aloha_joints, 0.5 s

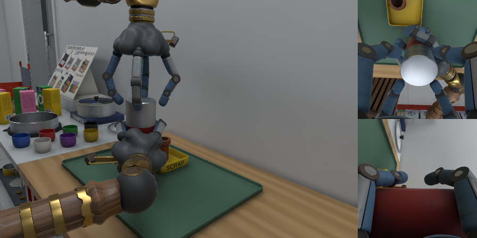R joints 74 15 -83 93 103 -65 -42, 636 -4 114, 24 97 1, 67 -17 73, 52, tips 0 -38 175, 32 0 174, -1 34 175, -32 0 174. L joints 19 89 -93 100 89 -87 -117, 623 -56 234, -1 -1 -100, 95 -32 -1, 87, tips 0 54 178, 53 0 178, 0 -53 178, -53 0 179. Torso joints 423. Camera 490 -713 370, 33 91 -27, 94 -33 4
[0.332, 1.546, -1.618, 1.748, 1.545, -1.523, -2.051, 0.45, 0.000, 0.054, 0.178, 0.053, 0.000, 0.178, 0.000, -0.053, 0.178, -0.053, 0.000, 0.179, 1.285, 0.260, -1.454, 1.627, 1.799, -1.138, -0.727, 0.27, 0.000, -0.038, 0.175, 0.032, 0.000, 0.174, -0.001, 0.034, 0.175, -0.032, 0.000, 0.174, 0.423]

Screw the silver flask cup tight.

[0.424, 1.635, -1.527, 1.912, 1.550, -1.533, -2.051, 0.61, 0.000, 0.070, 0.179, 0.070, 0.000, 0.179, 0.000, -0.070, 0.179, -0.070, 0.000, 0.179, 1.347, 0.255, -1.474, 1.637, 1.797, -1.178, -0.723, 0.69, 0.000, -0.080, 0.179, 0.078, 0.000, 0.179, 0.000, 0.078, 0.179, -0.079, 0.000, 0.179, 0.424]
